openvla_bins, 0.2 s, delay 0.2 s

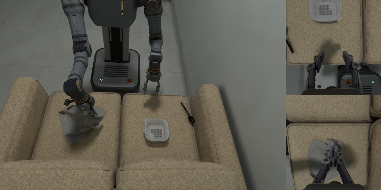R -259 105 953, 19 60 77, -3 79 -61, 1. L 51 -20 1094, -8 80 59, -100 -3 -9, 58. Camera 1033, 9 -52 -85

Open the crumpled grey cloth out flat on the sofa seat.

134 152 126 117 131 142 0 128 128 128 128 128 128 140
